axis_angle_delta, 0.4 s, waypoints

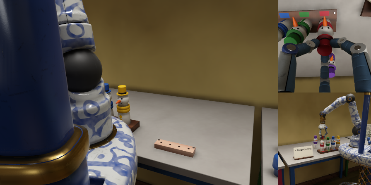R 405 159 189, -1 1 -100, 81 59 0, 24, tips 0 -20 147, 18 10 146, -17 10 147. Base. Camera -426 -204 392, 94 12 -31, 11 -99 -4

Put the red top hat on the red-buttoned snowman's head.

position: -0.2 0.4 -1.0; rotation: -0.93 -0.37 -0.04 1.3; gripper: 0.9; thumb: 0.0 1.3 -0.6; index: -1.2 -0.8 -0.6; middle: 1.4 -1.0 -0.8
base: 0.0 0.0 0.0
